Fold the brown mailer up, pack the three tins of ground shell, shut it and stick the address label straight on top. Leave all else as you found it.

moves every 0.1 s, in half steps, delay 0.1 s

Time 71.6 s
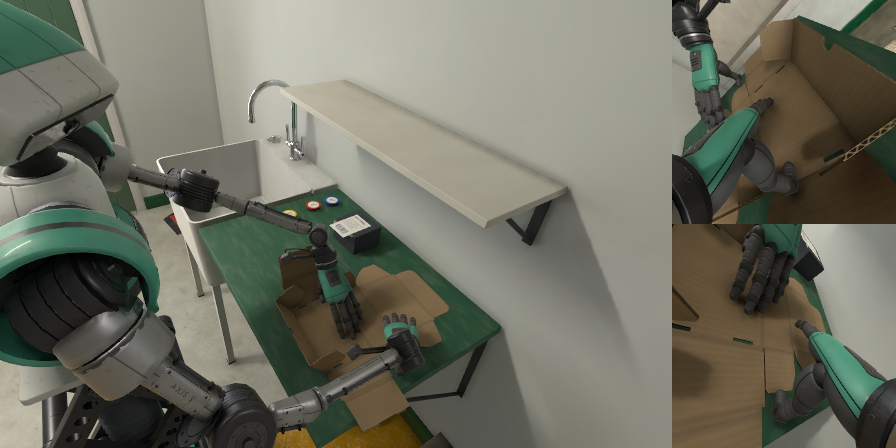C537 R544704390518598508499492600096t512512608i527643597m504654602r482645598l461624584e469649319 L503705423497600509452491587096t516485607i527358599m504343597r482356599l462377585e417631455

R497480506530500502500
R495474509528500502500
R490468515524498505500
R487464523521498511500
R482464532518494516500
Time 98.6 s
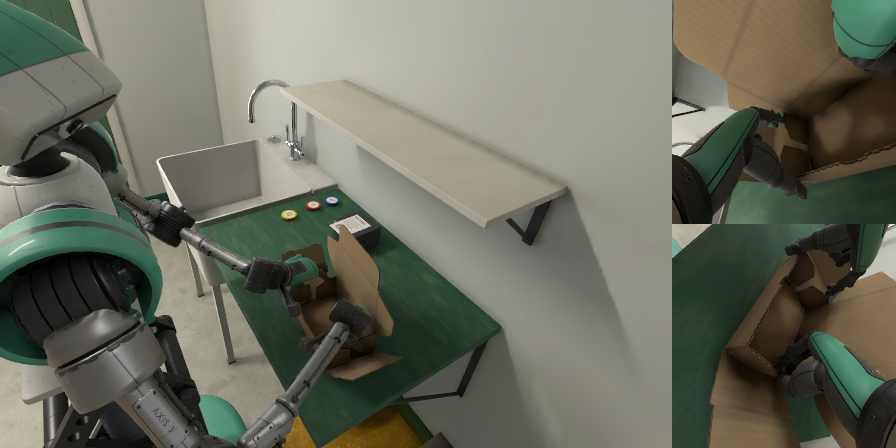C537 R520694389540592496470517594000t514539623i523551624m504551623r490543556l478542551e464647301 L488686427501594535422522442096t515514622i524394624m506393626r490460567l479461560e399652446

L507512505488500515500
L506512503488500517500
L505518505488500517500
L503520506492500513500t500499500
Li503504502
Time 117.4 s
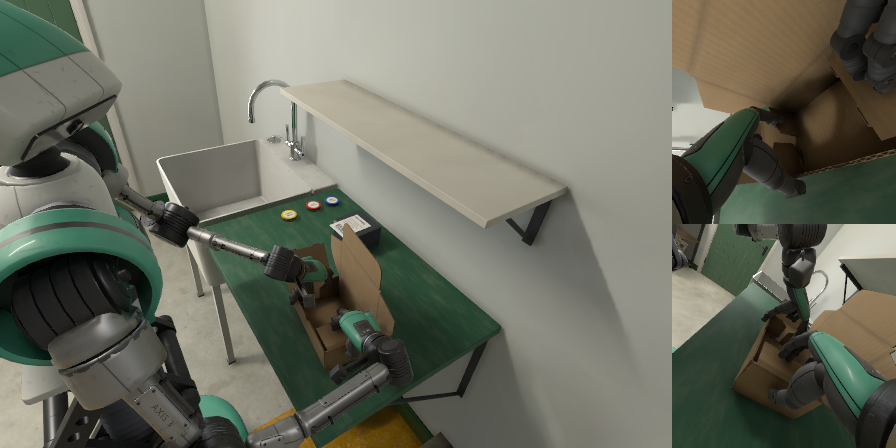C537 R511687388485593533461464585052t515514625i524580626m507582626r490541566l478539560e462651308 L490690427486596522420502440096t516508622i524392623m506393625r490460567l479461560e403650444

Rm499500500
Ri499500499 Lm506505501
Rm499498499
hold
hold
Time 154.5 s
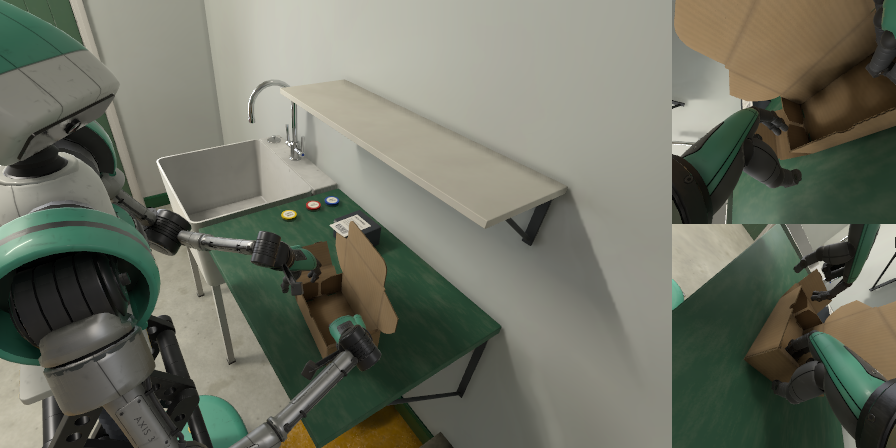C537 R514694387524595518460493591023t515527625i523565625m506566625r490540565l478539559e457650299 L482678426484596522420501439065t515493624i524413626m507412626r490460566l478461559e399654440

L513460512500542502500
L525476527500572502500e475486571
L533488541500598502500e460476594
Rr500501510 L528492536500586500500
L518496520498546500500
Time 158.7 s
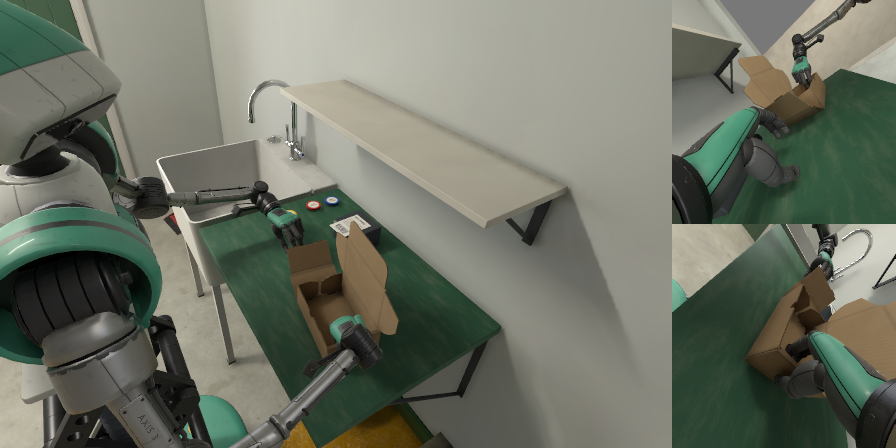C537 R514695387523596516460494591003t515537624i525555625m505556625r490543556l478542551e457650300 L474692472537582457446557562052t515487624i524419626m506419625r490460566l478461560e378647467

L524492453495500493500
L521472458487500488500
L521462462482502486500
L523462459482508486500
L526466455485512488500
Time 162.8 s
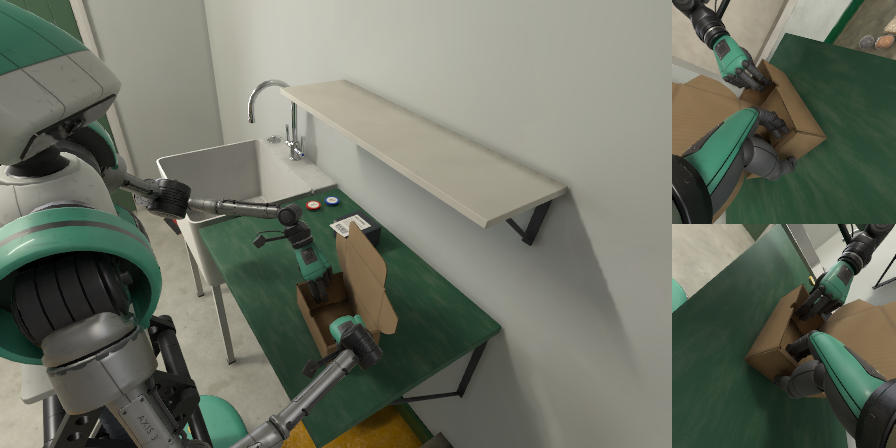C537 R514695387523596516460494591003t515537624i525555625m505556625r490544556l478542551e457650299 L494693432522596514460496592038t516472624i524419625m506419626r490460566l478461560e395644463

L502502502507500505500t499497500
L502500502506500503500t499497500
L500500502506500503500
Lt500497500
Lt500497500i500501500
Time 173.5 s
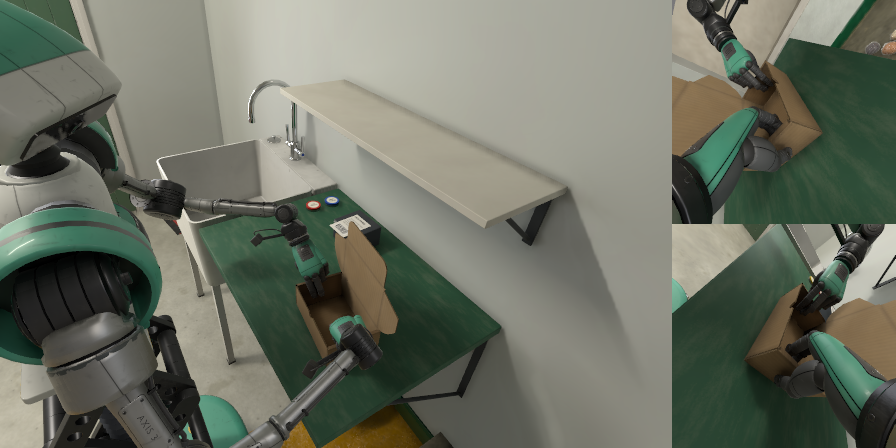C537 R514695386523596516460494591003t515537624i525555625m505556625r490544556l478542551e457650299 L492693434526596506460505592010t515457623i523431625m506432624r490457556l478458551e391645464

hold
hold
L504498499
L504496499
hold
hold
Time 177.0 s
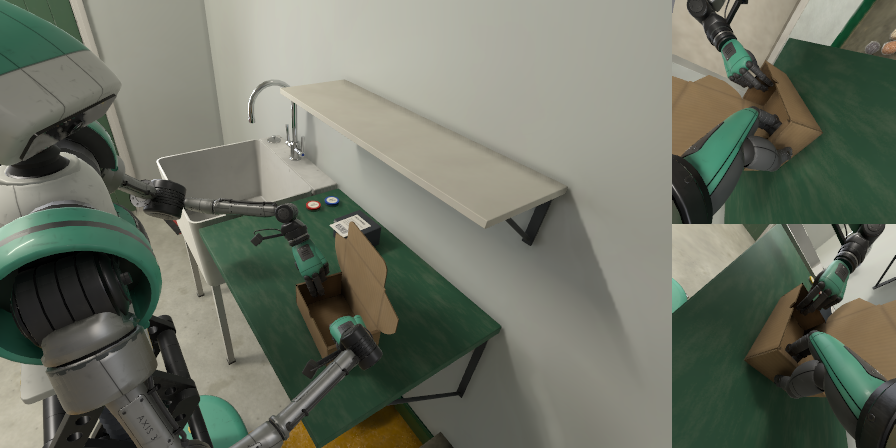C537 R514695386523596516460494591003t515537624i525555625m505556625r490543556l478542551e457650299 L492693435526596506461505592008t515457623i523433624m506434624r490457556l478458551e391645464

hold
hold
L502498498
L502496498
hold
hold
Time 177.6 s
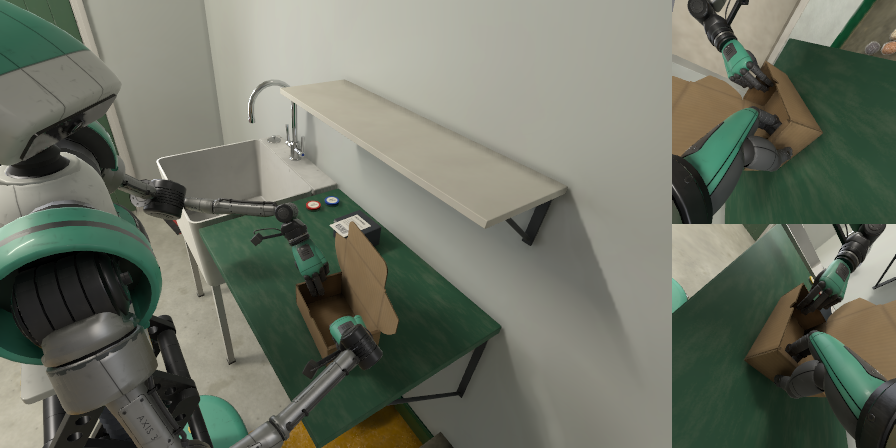C537 R514695386523596516460494591003t515537624i525555625m505556625r490543556l478542551e457650299 L492693434526596506461505592008t515457623i523434624m506434624r490456556l478458551e391645464

hold
hold
hold
L502498500
L502496500
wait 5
L502512500t503478489i499506498m500508496
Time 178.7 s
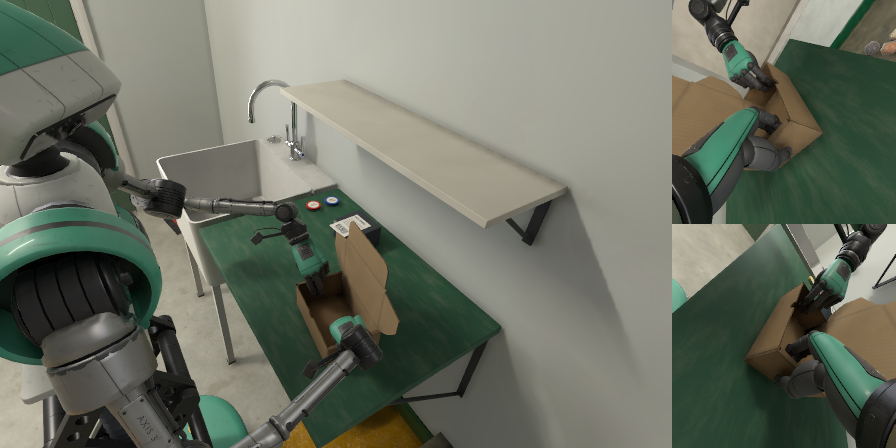C537 R514695386523596516460494591003t515537624i525555625m505556625r490543556l478542551e457650299 L492692434526596506461505592007t515457623i523434624m506434624r490456557l478458551e391645464

L502522500t502482492i499504499m500506497
L502524500t501484494i500503500m500504498
L502524500t501486495i500501500m500503499
L502526500t501488495m500502499
L500528500
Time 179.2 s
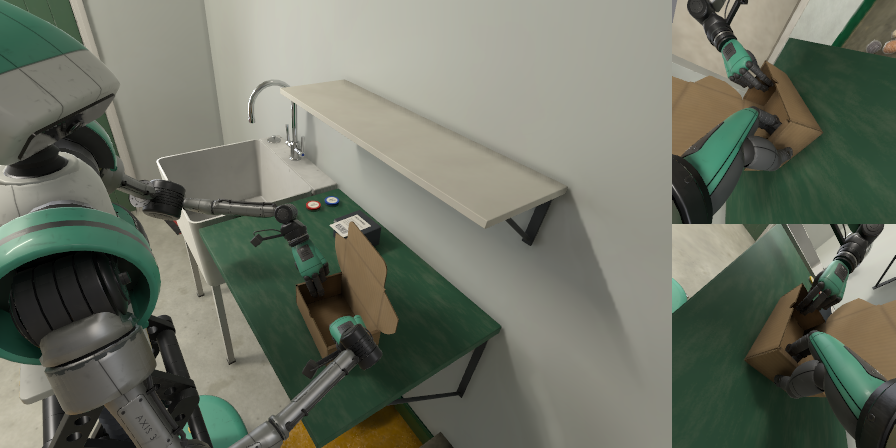C537 R514695386523596516460494591003t514537624i525555625m505556625r490544556l478542551e457650300 L492693434527596506461506592009t515458624i523433625m506434624r490456556l478458551e391645464

Lt501489496i500501500m500501500
Li500500499
Lt501489496i500499500
hold
Lt501490496
L500528500t500495498m500501500
L500532500t500500501m500501500
Lt500501500i500499500m500499500
Lt500501500i500498500m500497500r500500501
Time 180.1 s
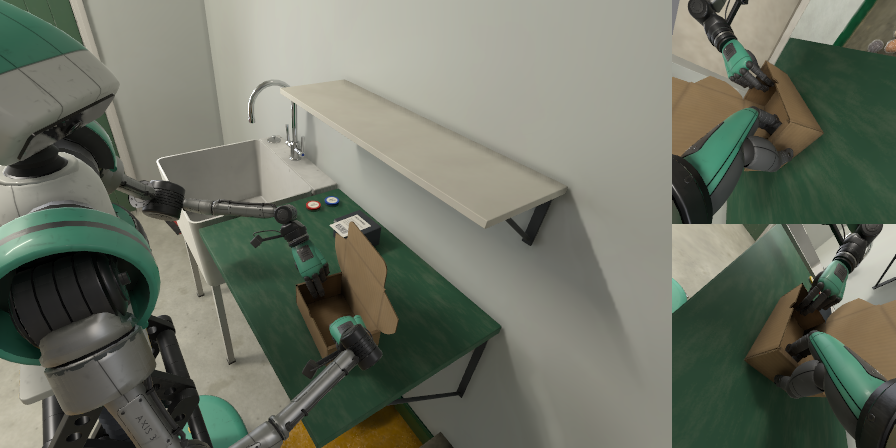C537 R514695386523596516460494591003t514537624i525555625m505556625r490544556l478542551e457650300 L493694434528596506461506592013t515461625i523432624m506434624r490457554l478458551e391646464

Lt500501499
Lt500500499i500499500m500499500
Li500502500m500502500
Li500503500m500503500
Li500504500m500504500
Lt500498500i500504500
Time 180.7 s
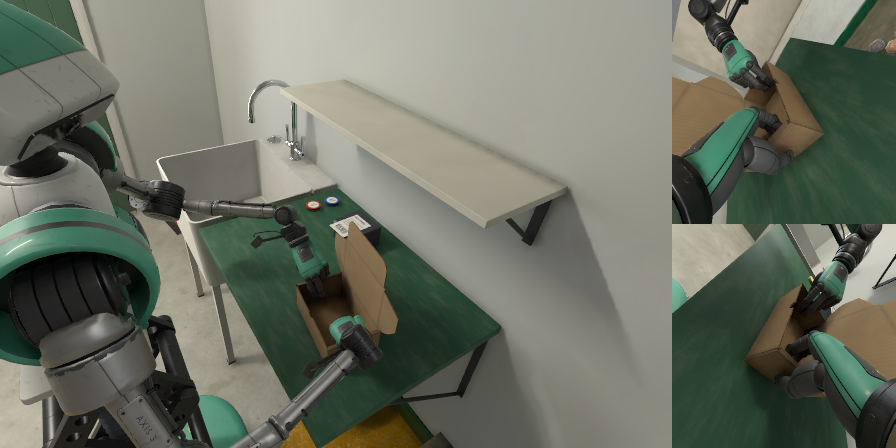C537 R514695386523596516460494591003t514537624i525555625m505556625r490544556l478542551e457650300 L493694434529596505460507592015t515463624i523432624m506433624r490457554l478458551e391646463

Li500505500r500500503
Li500504499
Lt500498499
Li500503499r499499503
Lr499499504
Li500504499
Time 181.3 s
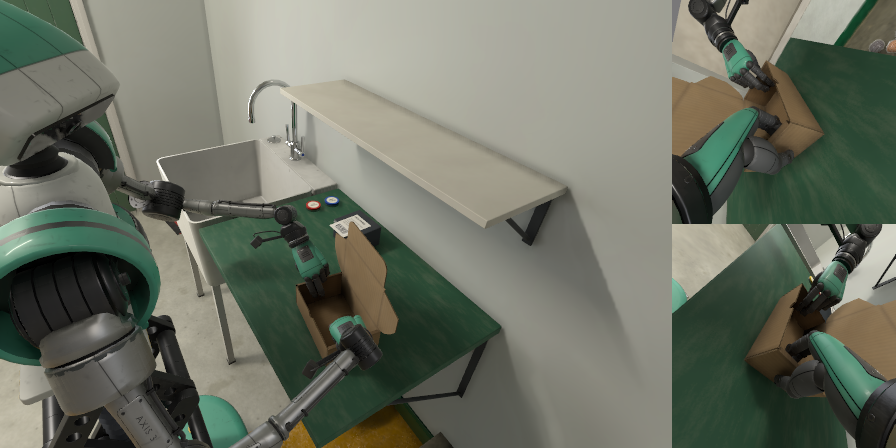C537 R514695386523596516460494591003t514537624i525555625m505556625r490544556l478542551e457650300 L493694434529596505460507592011t515462624i523436624m506436624r490456554l478458551e391646463

Lt500497499i499504499
hold
Li499504499
hold
L497530506t501496499
Li500504499
Lr500501502
Lt501495499i500505499
Li499505498r501501502
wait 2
Lr500501502
Lt501494499
Lr500501501
Lt501494498
hold
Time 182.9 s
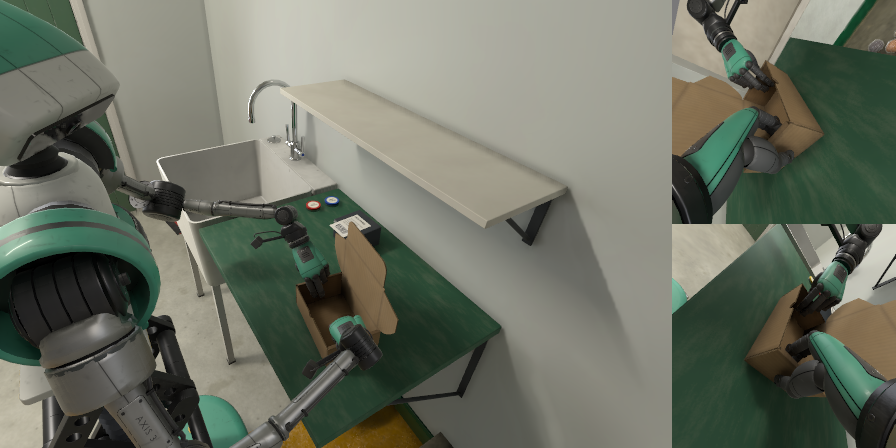C537 R514695386523596516460494591003t514537624i525555625m505556625r490544556l478542551e457650300 L493694434528596506461506592011t515463625i523438624m506436624r490456556l478458551e391646463

Lt501493498i500505499
Lt501493498
hold
Lt501493497
Lt501492497i499505498r499501501
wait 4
Lt501491498
Lr501501501
hold
hold
Lt501491497
hold
hold
hold
Li499506499
hold
hold
hold
Lr500501501
Li499505498
hold
Lt500494499i500501500m500499501r500503506l501502504
L494518503503498506500t500499500i501497501m500503501r500504511l501503509
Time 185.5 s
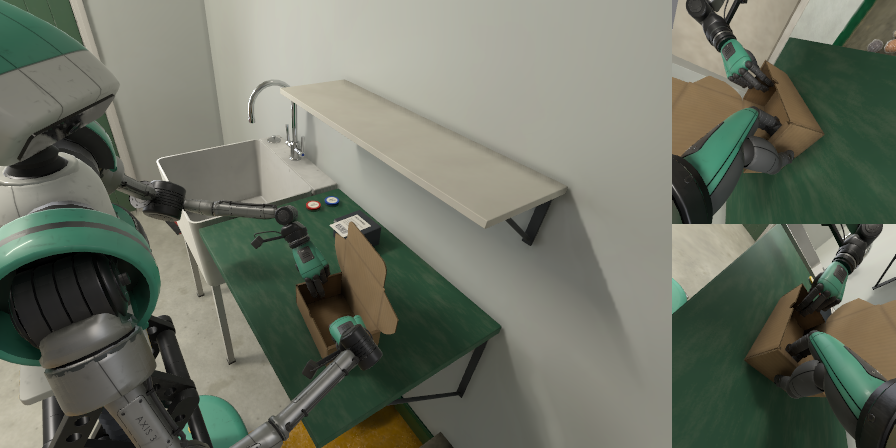C537 R514695386523596516460494591003t514537624i525555625m505556625r490544556l478542551e457650300 L493694434528596506461506592011t515463624i523438624m506436624r490457556l478458552e391645463

L492502499509498509500t500501500i501496501
L495500495515498512500m500505500
L499502496519500512500t500496499i500502500m500502499r499499503l500500501
L501506496521500513500t501492498i500504499m500503498r499499499l500500497
L502508496523500513500r500500497l501500497
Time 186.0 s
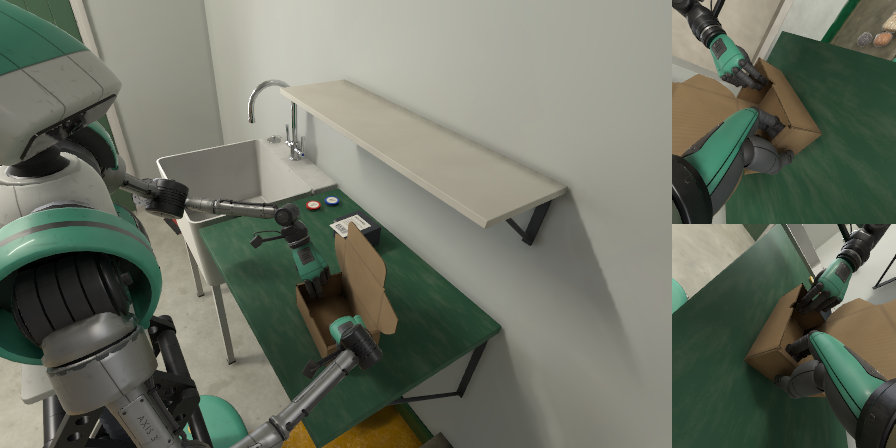C537 R514695386523596516460494591003t515537624i525555625m505556625r490543556l478542551e457650299 L492693433521596518460491591010t515461624i524435625m506436626r490460564l478461559e394644464

L502508498517500510500t500495498r500500497
L502508500509500505500t501494498r500500497l501499497
Lr500500497
L500506502
Lr500499498l500500498
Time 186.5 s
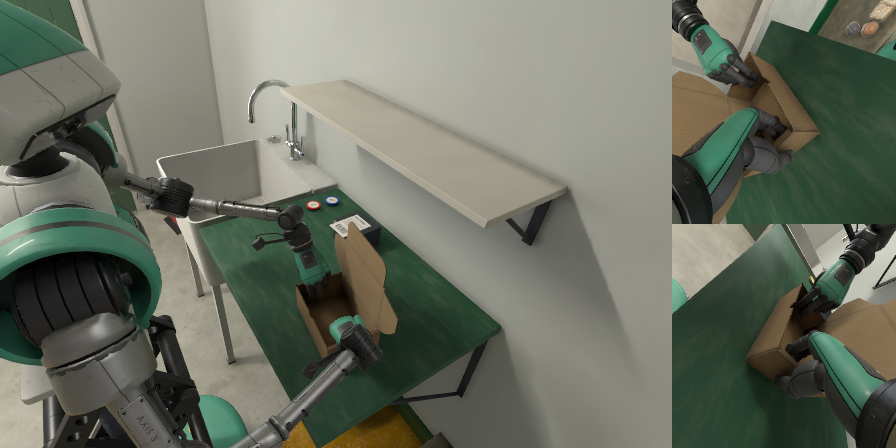C537 R514695386523596516460494591003t515537624i525555625m505556625r490543556l478542551e457650299 L492693433518595526460483590010t515462624i524436625m506437625r490460560l479460555e396643463

Lt501488496i499504499m500504499l500499498
Lt502478492i498509498m499509497
L500506502498500500500t504469485i498514495m499513494r500499499
L500506502494500499500r500499498l500499499
L500504500488500496500i499513496m500512495l500499498
L500502500485500494500
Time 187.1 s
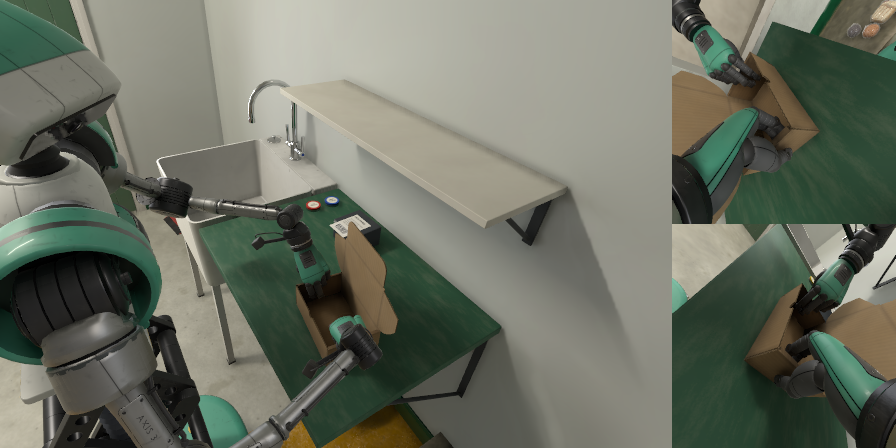C537 R514695386523596516460495591003t515537624i525555625m505556625r490543556l478542551e457650299 L492693434518596523460486590004t515458623i523439624m506439624r490458557l478459552e396643463

L500500500483500492500r499499499
L500498500481502491500
L500496500481502493500
L502496500485500494500
L502498500491500495500
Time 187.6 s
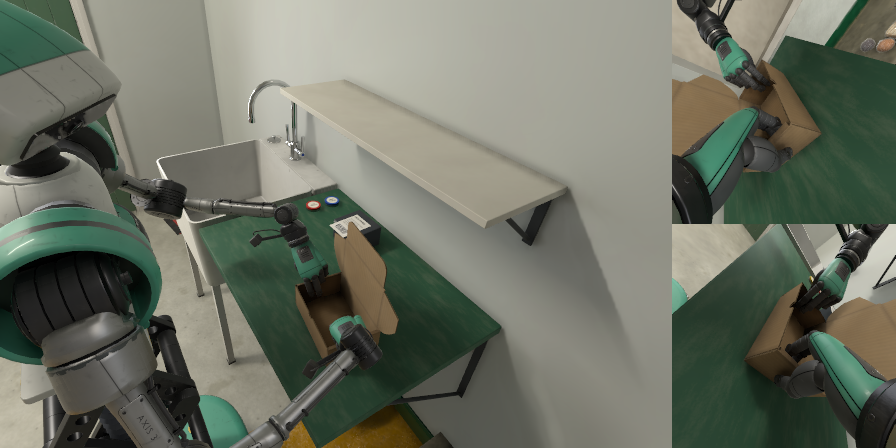C537 R514695386523596516460494591003t515537624i525555625m505556625r490543556l478542551e457650299 L491693434525597508460503592003t515458623i524439625m507439625r489457557l478458551e391645464

L502498500494500497500
hold
hold
L504506501
L506512503t503478490i498510496m499510495r500500499
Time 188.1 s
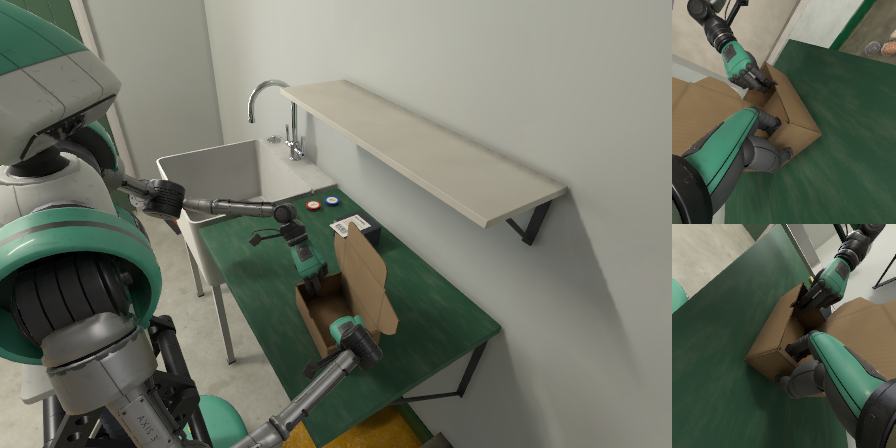C537 R514695386523596516460494591003t515537624i525555625m505556625r490543556l478542551e457650299 L491693434526596506460505592003t515458623i524439625m507439625r489457557l478458551e390645464

L506516503t502482492i498508497m499508496
L504518501t502485494i498506498m499506497
L504524502t501487495i499505498m499505498
L504528502t501488495i499504498m499504498
L504530502t501489496
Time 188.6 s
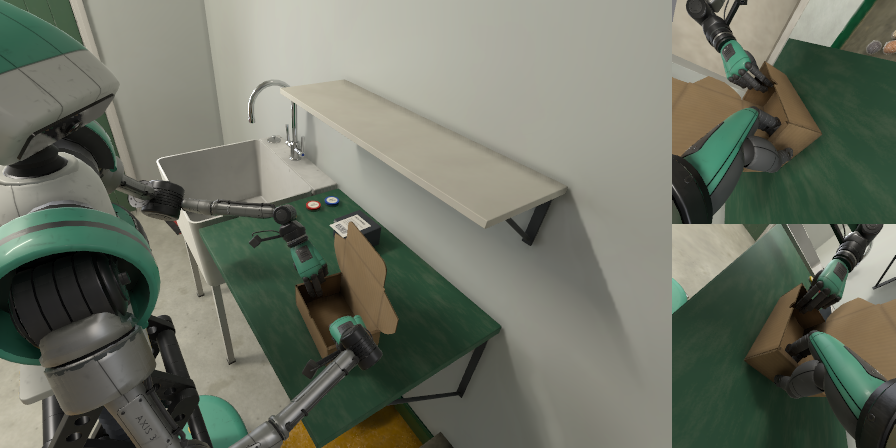C537 R514695386523596516460494591003t514537624i525555625m505556625r490544556l478542551e457650300 L492694434527596506460506592005t515459623i523439624m506439625r489456556l478458551e390646464

Lt501489496i499503499
Lt501489496m500503498
Li500502500
Lt501490497
hold
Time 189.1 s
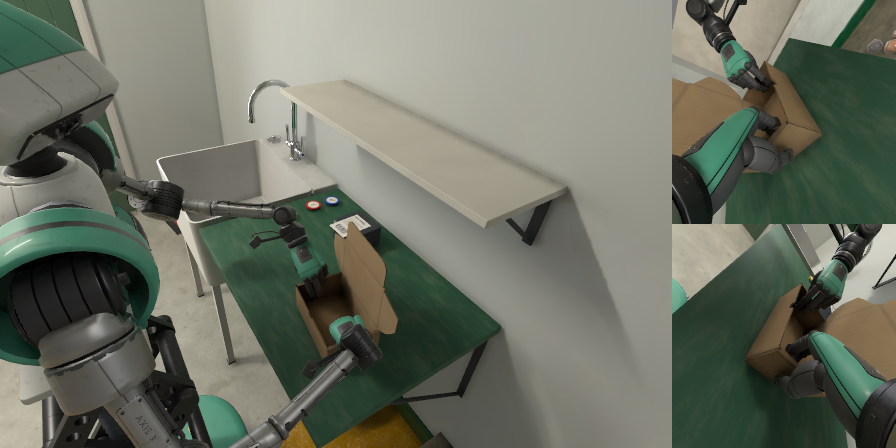C537 R514695386523596516460494591003t514537624i525555625m505556625r490544556l478542551e457650300 L492694433528596506460506592005t515460624i523440624m506440624r489456555l478458551e390646464

Lm500502499
L501530504t500495499i500501500m500501500
L501532504t500499500i500499500m500500501
L501534504t500501500m500499500
Lt500501499i500498500m500498500r500500501
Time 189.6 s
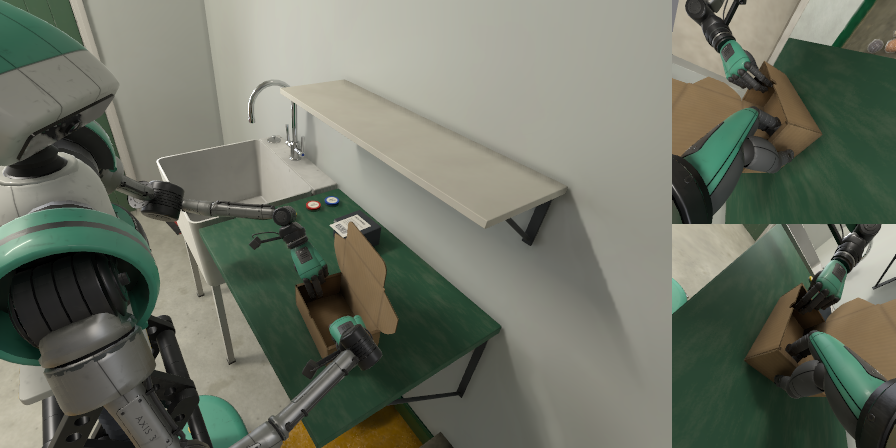C537 R514695386523596516460494591003t514537624i525555625m505556625r490544556l478542551e457650300 L492694433528596506460506592007t515462624i523440625m506440625r489457555l478458551e390646463

Lt500501499i500497500m500497499
Lt500501499i500496500m500496500
Lt500502499
Li500499500m500499500
Li500502500m500501500
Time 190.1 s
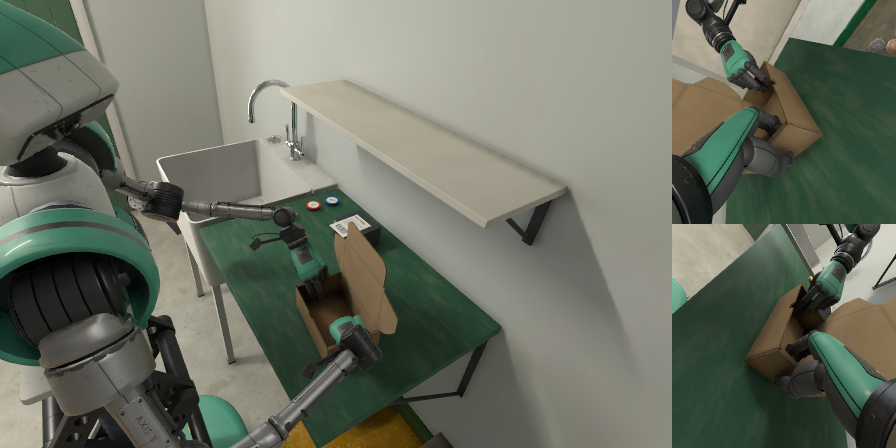C537 R514695386523596516460494591003t514537624i525555625m505556625r490544556l478542551e457650300 L492694433529596506460507592015t515465623i523435625m506435624r490457554l478458551e390646463

Lt500501500i500502500
Lr500500503
Lt500500501
Lr500499503
R500518498t503522491i496490496m500491495 L499528508t500504500i500497500m500498500r500500505l500501501
R500510498t501508498i499496499m500497499 L499514508t500512501i500491501m500491501r500501507l500502504
R498498498t500499500i501500500m500501500 L499498506t500517500i500486501m500487501r500502512l501503504
R498482498500500502500t500499500i501501500 L498482502499498504500m500489501r500503512l501502505
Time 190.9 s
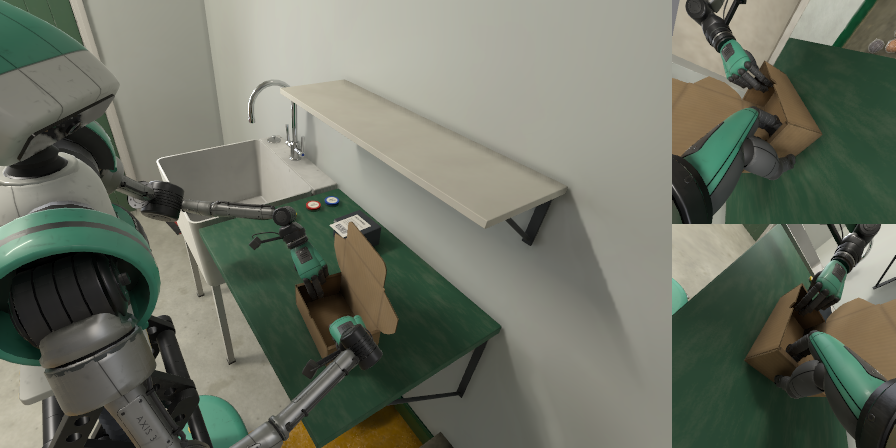C537 R514695386522596516460495591005t514536625i524556626m506557625r490543556l478542551e457650299 L492694433528596506460506591026t515473624i523432625m506432625r490457558l478460553e390646463

R495462495502504500500t500498500i500502500m500501500 L494466497498494500500t500508500r500500511l501500503
R493442493504508502500t500498500m500502500 L488446496496490501500m500497500r500500504l500500503
R491430491503514506500t500495499i500506499m500506499r500499501l500499501 L486432498493482505500r500500499l500500503
R495416489502530512500t501490499i500511499m500513499r500498504e496494485 L489418505489468509500r500500498l500500502
R498414488502542518500t501486500i499515500m500517500r500499504l501498505 L491416507485458510500r500500498
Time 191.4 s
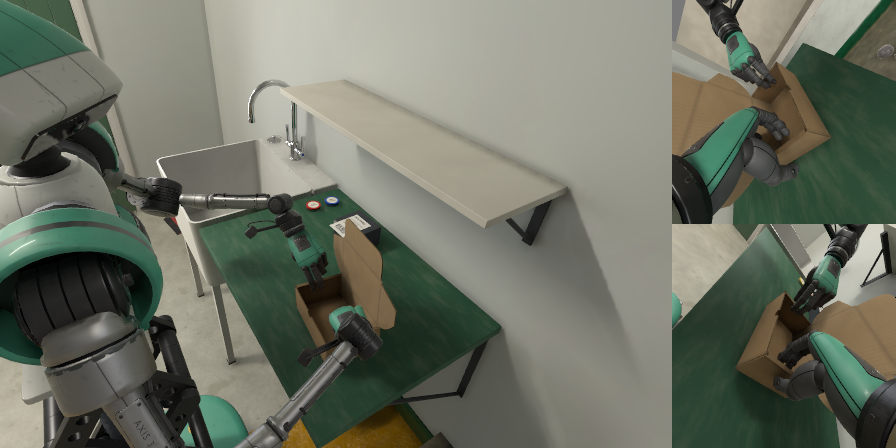C537 R512683385520597515467492594014t514532624i525560625m505561625r490543557l478541551e457648296 L490682433525597505451508587046t515484624i523423626m507422625r490459568l478461558e388645466

R499442492502534514500t500486500i499516500m501515500r500499503l501499503 L493444505489468507500r500501499l501500501
Rm501508500r500497504l500500504 L496478501496486503500r500501499
Rt500495500m501503500r500498504l500499504
hold
R500500500r500500502l501499503
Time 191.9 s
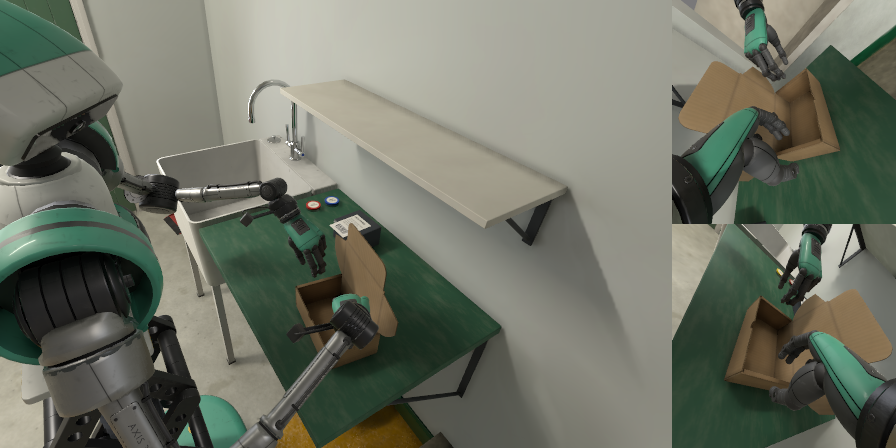C537 R512673383516598513486489598046t515516624i524578625m507578625r490539563l478539557e456648294 L489673434520598503436511576046t515484624i523423626m507422625r490460567l479461560e385644468

Rr500500502
hold
Rr500501501 L498500500
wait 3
R501490464501512504500 L499502508492460501500t500506500i500494500m500495500
R499480427503526508500 L496502514486420500500t500511500i500489500m500490500
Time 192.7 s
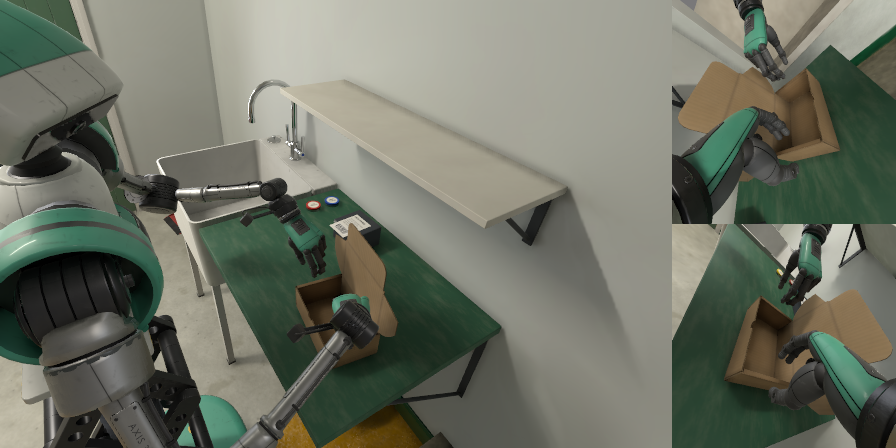C537 R512673383516598513486489598047t515516624i524578625m507578625r490540566l479539559e456648294 L489673434520598503436511576046t515484624i523423626m507422625r490460567l479461560e385644468

R494476408503532510500 L493502519482400498500
R489480410503532510500 L493498523482402496500
R487484412503534510500 L492500531484414498500
R487488414503534510500e423500472 L493502537486428500500
R483490415503534510500e420502482 L493504541490450501500
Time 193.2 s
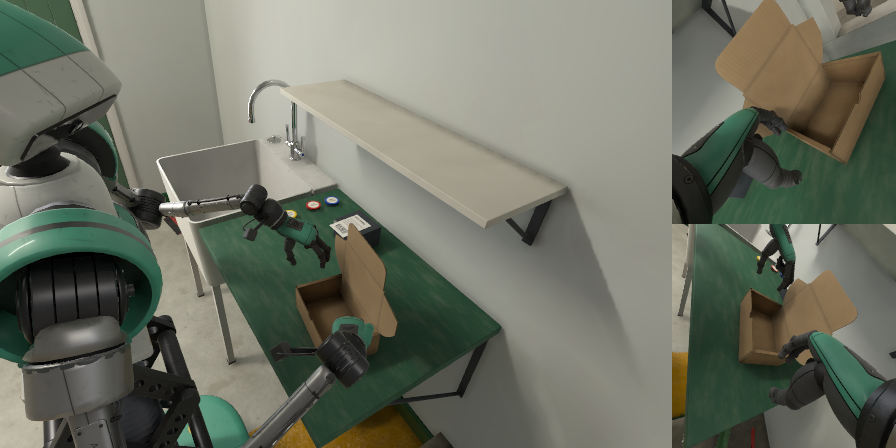C537 R510668363511599513512486598047t515516624i524578625m507578625r490540566l479539559e442645282 L487673439518598503402518511067t515494624i523412626m507412625r490460567l479461560e376652460

R481490415503532510500 L490504545494472501500
R475492416501534508500 L487506551496488501500
R474496422501532508500 L487508557
R480498449499520506500 L484510564498498502500
R492500481499508504500 L483512570498500502500
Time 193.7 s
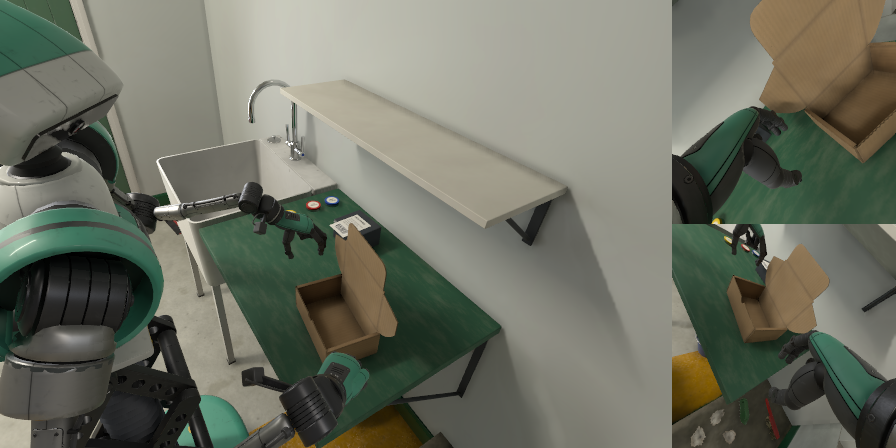C537 R504666340507599513543485589047t515516624i524578625m507578625r490540566l479539559e419645279 L484675453517599501402517486067t515495624i523412626m507412625r490460567l479461560e371653460

L482514578498500504500
L481518586498500504500
L478518594499500506500
L475520598499500506500
L473522603499500506500
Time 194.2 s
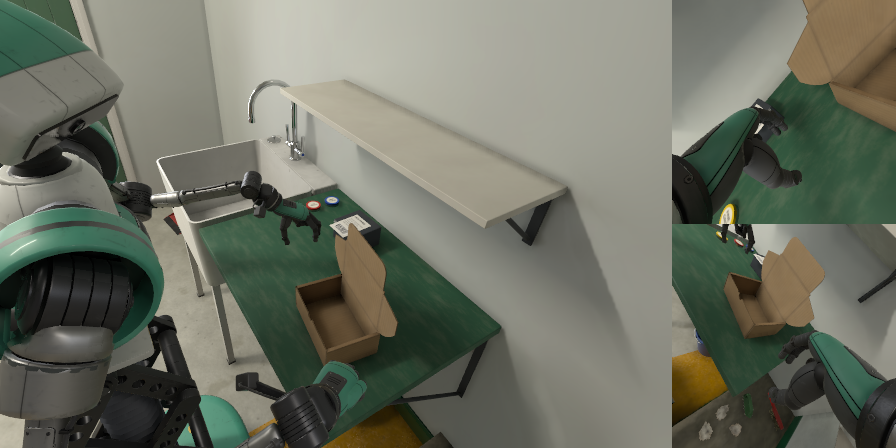C537 R504666339506599513545486588047t515516624i524578625m507578625r490540566l479539559e419645279 L480679472513599499402513486067t515495624i523412626m507412625r490460567l479461560e367649467

L472524611499498506500
L471526617499498506500
L468528623499500508500
L465528629501500508500
L465530633503500508500
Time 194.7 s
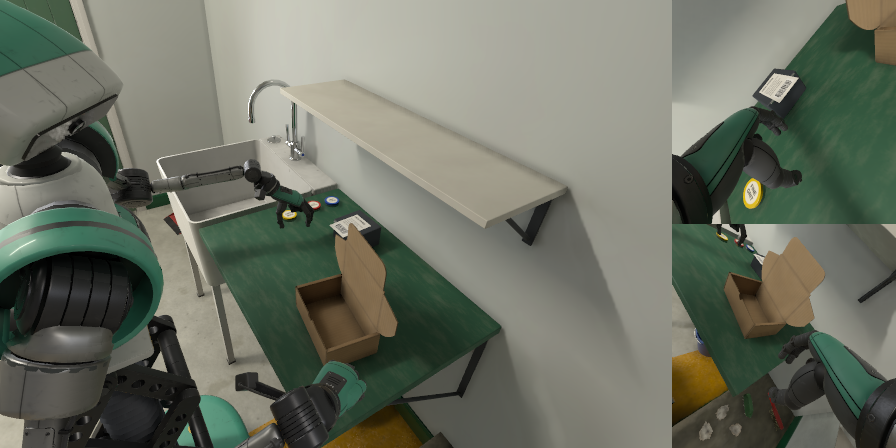C537 R504666339506599513545486588047t515516624i524578625m507578625r490540566l479539559e419645279 L472686503507600498401506485067t515495624i523412626m507412625r490460567l479461560e366641475

L464532639503500510500
L465530633503500510500
L477520588
hold
hold
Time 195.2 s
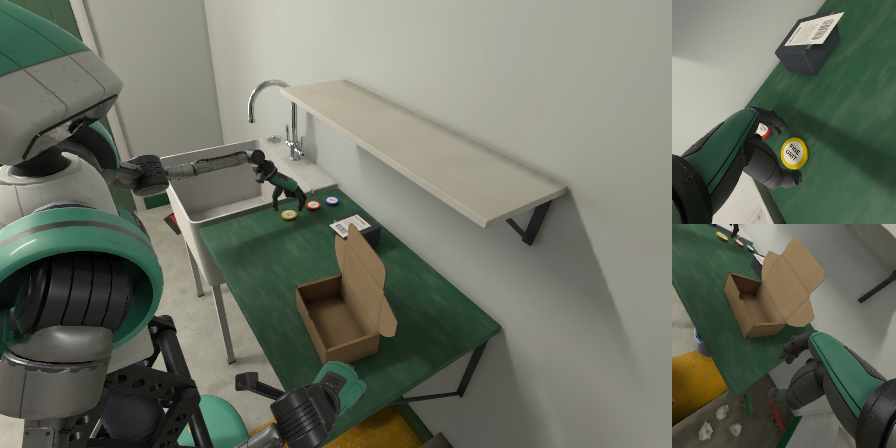C537 R504666339506599512544486588047t515516624i524578625m507578625r490540566l479539559e419645279 L465692531500600499401500485067t515495624i523412626m507412625r490460567l479461560e375635479

hold
L498500500
hold
L500504500
L502512498
